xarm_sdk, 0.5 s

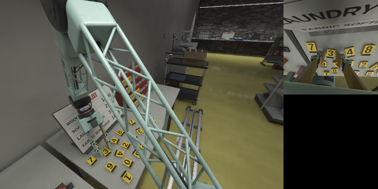R 536 233 33, -40 -19 -90, 44 -90 0, 48. Base. Head -23 32. Camera 63 175 689, 78 -33 -53, -39 -92 0
arm.set_servo_cartesian([535.7, 232.6, 33.1, -179.7, 26.3, 26.0])
arm.set_gripper_position(231)
base.move(0.0, 0.0, 0.0)
head.move(-23.1, 31.9)

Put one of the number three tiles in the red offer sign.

arm.set_servo_cartesian([535.6, 232.6, 31.0, -179.7, 26.0, 26.0])
arm.set_gripper_position(174)
